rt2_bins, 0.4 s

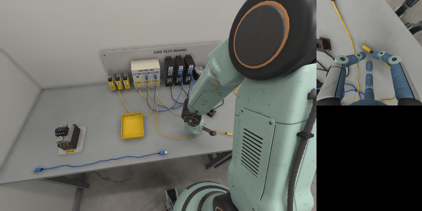R 318 -35 895, 8 -28 -96, -24 92 -29, 19, tips 0 -18 146, 15 9 147, -15 9 146. Base. Head -8 54. Camera 43 200 1542, 58 -8 -81, -14 -99 0

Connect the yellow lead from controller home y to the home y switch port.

0 128 116 113 126 130 128 220 128 128 128 128 128 128 128 128 128 128 128 128 128 128
